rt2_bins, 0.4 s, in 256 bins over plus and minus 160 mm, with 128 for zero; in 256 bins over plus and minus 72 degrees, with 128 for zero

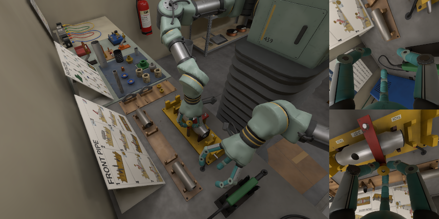R 491 -43 113, 0 1 -100, 75 66 1, 24, tips 0 -21 146, 17 6 145, -17 14 146. L 566 172 166, 57 -7 -82, -82 -5 -57, 68, tips 0 42 147, 36 -21 147, -36 -21 147. Base. Camera 764 255 687, -30 -57 -76, -84 53 -7

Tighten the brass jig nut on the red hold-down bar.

0 128 128 128 128 128 128 201 128 125 128 130 129 128 126 129 128 128 128 128 128 128 128 133 128 128 128 128 128 128 128 128 128 128 128 128
